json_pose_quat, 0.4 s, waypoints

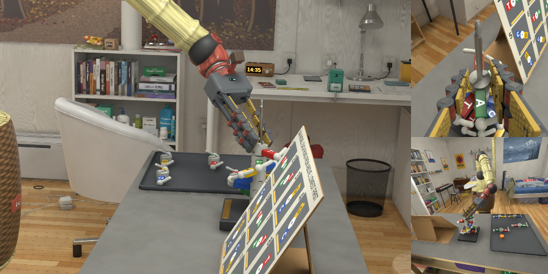R 734 -18 184, 46 -67 -58, -82 -57 2, 31. Camera 696 -1428 527, -5 97 -24, 100 6 3
{"arm": {"position": [0.734, -0.018, 0.184], "rotation": [0.218, 0.790, -0.407, 0.403], "gripper": 0.031}}

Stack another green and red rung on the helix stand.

{"arm": {"position": [0.734, -0.018, 0.180], "rotation": [0.219, 0.790, -0.407, 0.403], "gripper": 0.045}}
